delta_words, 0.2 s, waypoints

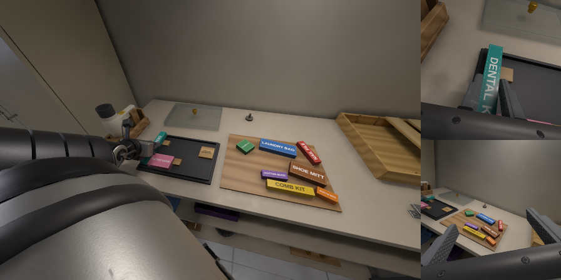R 376 144 -93, -19 7 98, 88 -43 20, 110. L -240 424 417, 17 61 77, 98 0 -21, 28. Base. Head 42 44. Camera 474, 0 69 72, 100 0 0

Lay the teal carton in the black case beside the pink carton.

L down 11 near 1 tipaway 0 close 2 B500500500 E499500
